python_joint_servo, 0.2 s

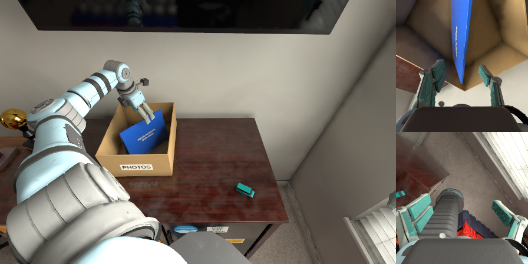R joints 70 0 45 0 -115 0, 553 -212 266, 0 0 -100, 0 -100 0, 120. L joints 8 77 66 74 -76 162, 343 647 215, 25 12 -96, -10 99 10, 73. Torso joints 488. Camera 78 57 711, 50 49 -71, 70 -71 0
right.servo_j([1.218, 0.000, 0.788, -0.001, -2.007, 0.000])
right.gripper.move(0.120)
left.servo_j([0.143, 1.341, 1.146, 1.290, -1.326, 2.821])
left.gripper.move(0.073)
torso.move(0.488)

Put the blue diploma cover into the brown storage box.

right.servo_j([1.219, -0.001, 0.783, -0.001, -2.004, 0.000])
left.servo_j([0.240, 1.304, 1.213, 1.213, -1.425, 2.885])
left.gripper.move(0.100)
